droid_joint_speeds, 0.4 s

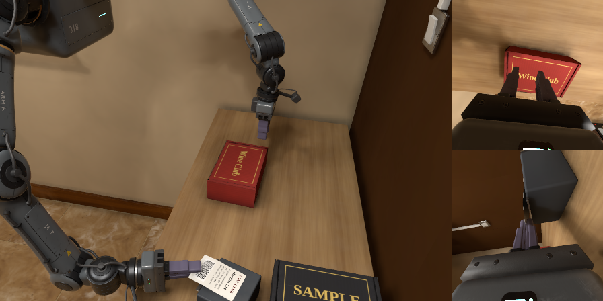R joints 20 42 -92 52 68 17 -10, 492 -345 83, 93 37 0, 0 0 -100, 0. L joints 93 16 -126 73 -56 12 -31, 564 154 181, 0 0 -100, -1 -100 0, 36. Torso joints 593. Base. Camera 662 -858 797, -18 80 -57, 97 24 4

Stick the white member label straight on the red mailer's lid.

[0.08, 0.45, -0.17, 0.91, -0.01, -0.23, -0.41, 1.00, 0.00, 0.00, 0.00, 0.00, 0.00, 0.00, 0.00, 0.61, 0.000, 0.000, 0.000, 0.000]
